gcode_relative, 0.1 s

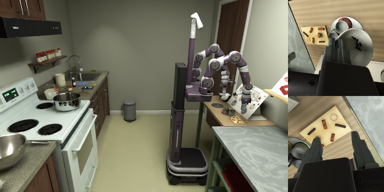R 382 -267 133, 1 0 -100, -39 -92 0, 54. L 306 -13 180, -9 -42 -90, 33 84 -43, 5. Base. Camera -459 -1726 808, -2 94 -35, 100 2 0

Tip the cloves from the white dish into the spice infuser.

T2 G91 G1 X-2.2 Y-10.0 Z-5.5 A-1.6 B-0.7 C-3.9 S0.4
